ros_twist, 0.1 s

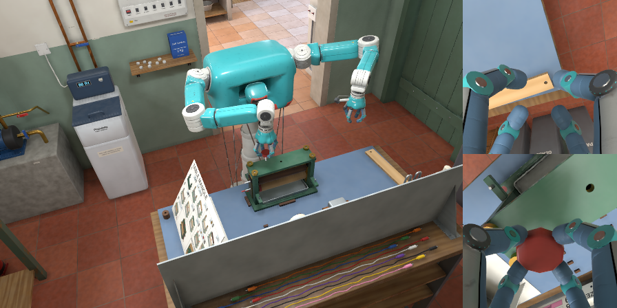R 484 -105 291, -1 -1 -100, 99 14 -1, 34, tips 0 -23 122, 24 0 122, 0 24 122, -24 0 122. L 398 372 263, 0 0 -100, -90 -44 0, 35, tips 0 24 123, 24 0 123, 0 -25 123, -24 0 123. Base. Camera 1503 -507 1292, -72 18 -67, 31 95 -8

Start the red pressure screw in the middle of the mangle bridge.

right_twist: {linear: {x: 0.017, y: 0.184, z: -0.044}, angular: {x: -0.01, y: 0.02, z: 0.80}}
right_gripper: {position: 0.020}
right_thumb: {thumb_x: 0.000, thumb_y: 0.000, thumb_z: 0.000}
right_index: {index_x: 0.000, index_y: 0.000, index_z: 0.000}
right_middle: {middle_x: 0.000, middle_y: 0.000, middle_z: 0.000}
right_ring: {ring_x: 0.000, ring_y: 0.000, ring_z: 0.000}
left_twist: {linear: {x: 0.000, y: 0.000, z: 0.000}, angular: {x: 0.00, y: 0.00, z: 0.00}}
left_gripper: {position: 0.036}
left_thumb: {thumb_x: 0.000, thumb_y: 0.000, thumb_z: 0.000}
left_index: {index_x: 0.000, index_y: 0.000, index_z: 0.000}
left_middle: {middle_x: 0.000, middle_y: 0.000, middle_z: 0.000}
left_ring: {ring_x: 0.000, ring_y: 0.000, ring_z: 0.000}
cmd_vel: {linear: {x: 0.000, y: 0.000}, angular: {z: 0.00}}
